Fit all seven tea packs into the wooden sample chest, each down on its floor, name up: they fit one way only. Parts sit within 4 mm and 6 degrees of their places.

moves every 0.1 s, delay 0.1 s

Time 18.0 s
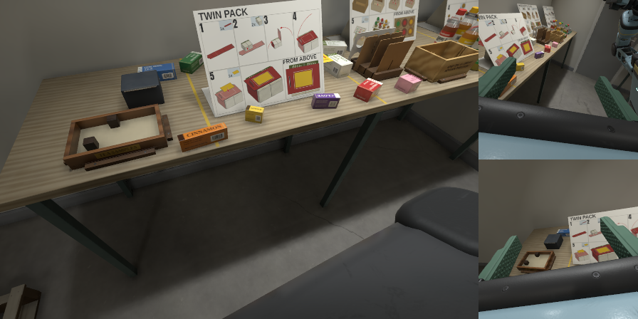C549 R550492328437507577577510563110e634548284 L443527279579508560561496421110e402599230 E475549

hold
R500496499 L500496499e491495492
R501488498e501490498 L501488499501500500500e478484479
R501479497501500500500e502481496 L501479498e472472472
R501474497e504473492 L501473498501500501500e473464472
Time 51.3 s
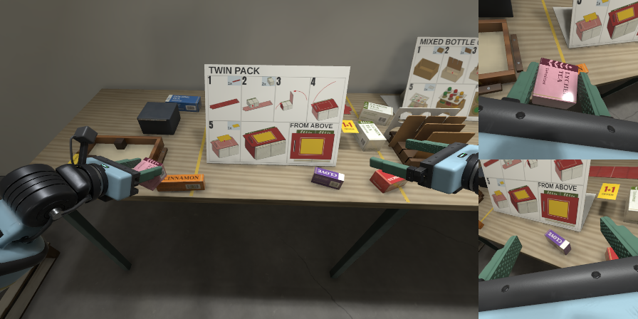C546 R584586332458544579588500547110e627602225 L447601335536554576590500457054e379602241 E500546

L486499508500497500500
L471499516500495500500
L459499523500493500500
L453500526500491500500
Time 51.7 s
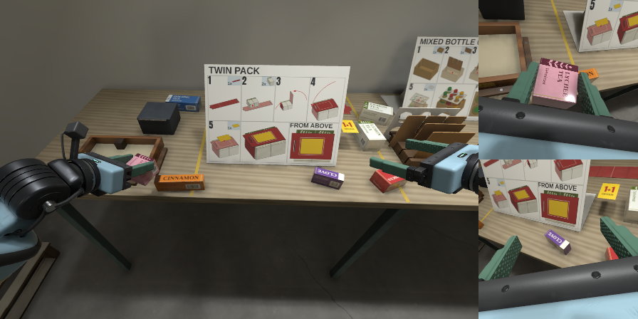C546 R584586332458544579588500547110e626602225 L439600340532554577592500462054e377601241 E500546

L452501527500491500500
L452502527500491500500
L451503527500491500500
L451505527500491500500
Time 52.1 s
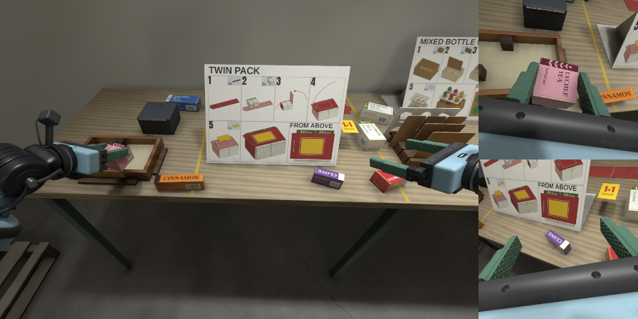C546 R584586332458544579588500547110e626602225 L418601351522554581597499474054e374597240 E500546

L452507527500490500500
L453508526500490500500
L455509524500491500500
L459509522500492500500
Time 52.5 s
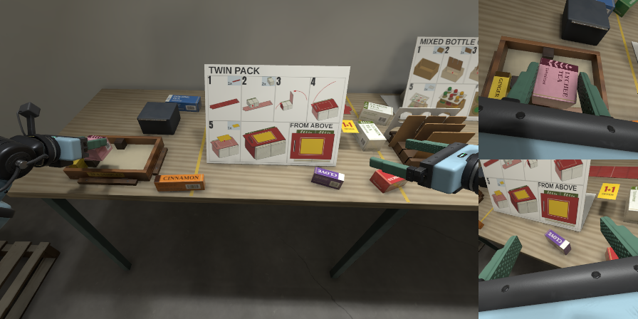C546 R584586332458544579588500547110e626602225 L397604363511555583599499488054e374595244 E500546

L469508518500494501500
L478506512500496501500
L488503506501497500500
hold
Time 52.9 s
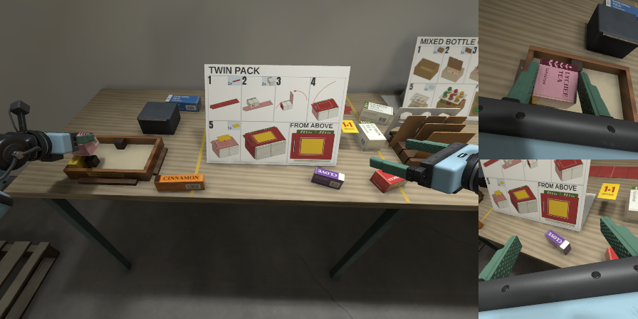C546 R584586332458544579588500547110e626602225 L385607370504555584600500496054e376594248 E500546

L500500500500500500500
hold
hold
L499502507
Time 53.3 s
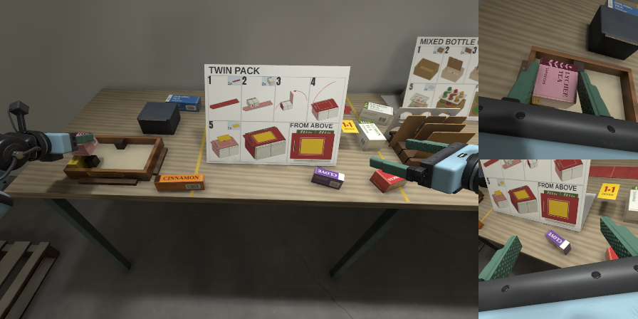C546 R584586332458544579588500547110e626602225 L385607370504555584600499496054e376594248 E500546

L498504515
L497505518500499501500
L496505517
L497506515
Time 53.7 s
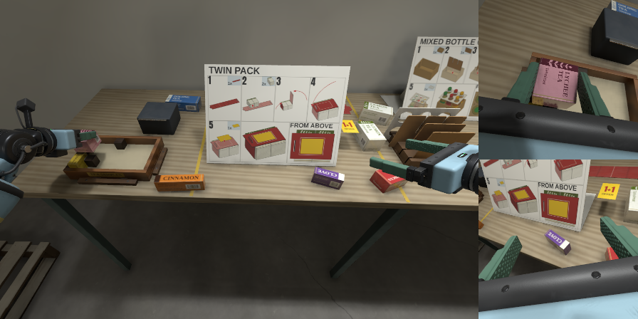C546 R584586332458544579588500547110e626602225 L383609377502555584600501497054e379594254 E500546

L497509513499500500500
L498513508
L499517503
L498520498
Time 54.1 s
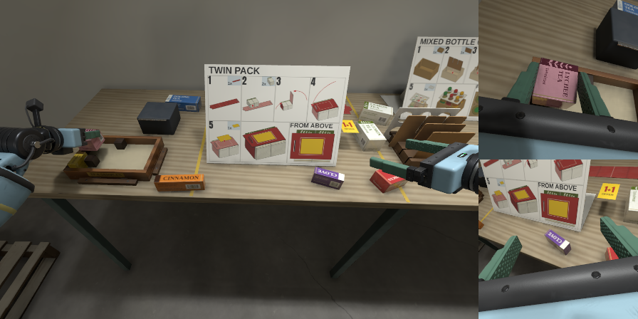C546 R584586332458544579588500547110e626602225 L383613380503555583600500497054e382594258 E500546

L497517497
L496515496
L496514496
L497509497
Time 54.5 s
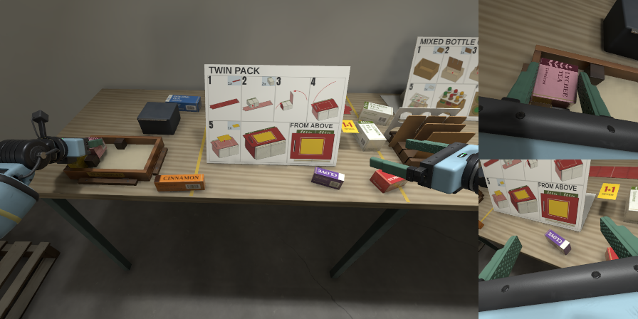C546 R584586332458544579588500547110e626602225 L381620379502555583600501497054e382596256 E500546

L499504499500500500508
hold
hold
L500500500
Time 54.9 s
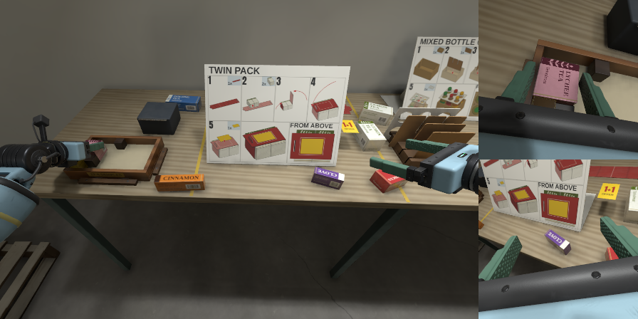C546 R584586332458544579588500547110e626602225 L381622379502555583600501497062e382597255 E500546

R500501500500499500495 L500498500
R499505503499496500500 L500489498
R497511506498491499490 L501478494501500500503
R496516509498487498500 L506472488501502500500
R496518510498485498493 L512471482501505500504
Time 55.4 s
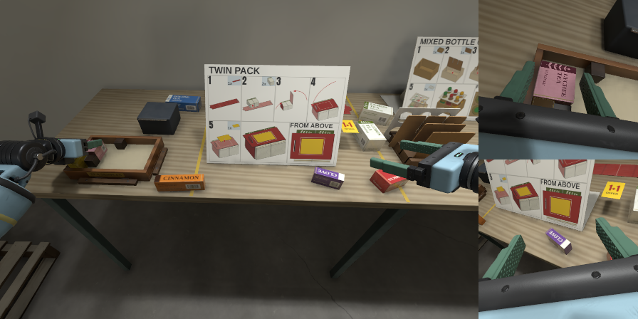C546 R584589334453545576585500553097e627601226 L381617378502555584600501497065e381596254 E500546

R495519510497484498500 L520471475502508500500
R495519509497484498493 L526473469503510500505
R496519509497484497500 L530475466503510499500
R496519510498484497493 L531476465503511499504
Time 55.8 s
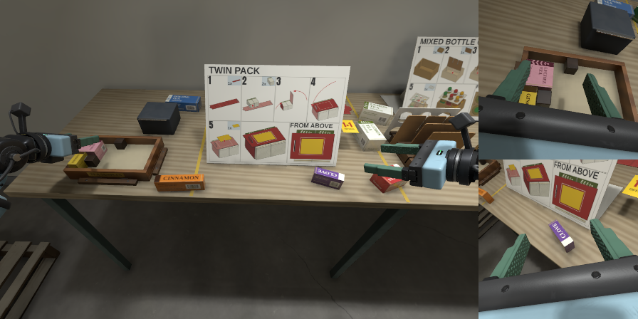C546 R582597338438550561570500571083e627599234 L389606367511552584599501487074e373593245 E500546

R496519510498484497500 L532478465503512499500
R496520509498484497494 L532479465503512499500e482482475
R497518509499485497500 L532480464502511499500
R498515508499487498497 L532480463502511499500
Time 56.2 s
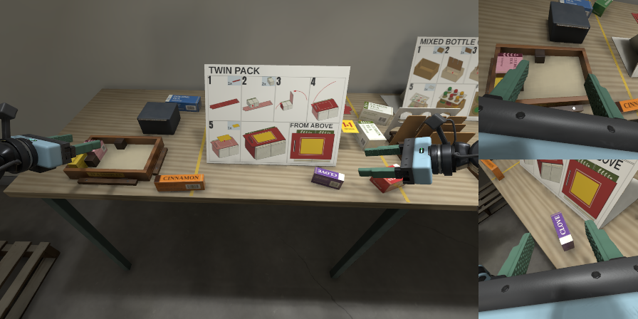C546 R580605342428554543551500586071e624598244 L402596352525549584596500471078e366587233 E500546

R498511506499490498500 L530482466503511498500
R498509504499493498500 L527485469503511498503
R499505502500496499500 L521490475502508499500
L515493483501506499500
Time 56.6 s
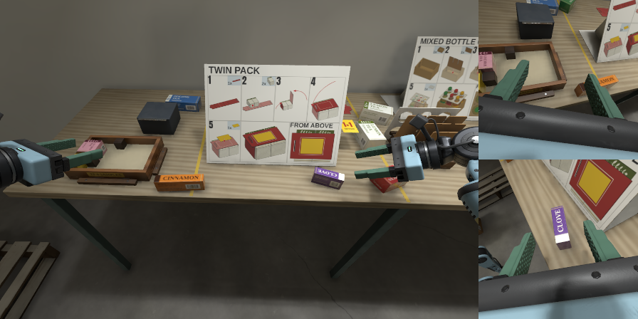C546 R579610344423557530537500593068e620597253 L414588337539545581590500457079e361580224 E500546

L508496491
hold
hold
hold
